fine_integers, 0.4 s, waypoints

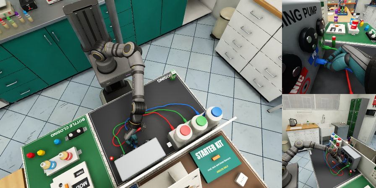R 671 -45 51, 69 7 -72, -8 -98 -17, 0, tips 10 34 104, 14 46 106, 6 38 53. Base. Camera 814 -19 899, -43 14 -89, 43 90 -6
67064,-4540,5093,-27938,2131,-11051,0,1035,3365,10357,1362,4610,10620,569,3772,5315,0,0,0

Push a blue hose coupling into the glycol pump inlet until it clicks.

66999,-4561,5292,-27944,2044,-11034,0,1538,5473,9390,1883,1904,9224,565,3780,5316,-41,-28,-3
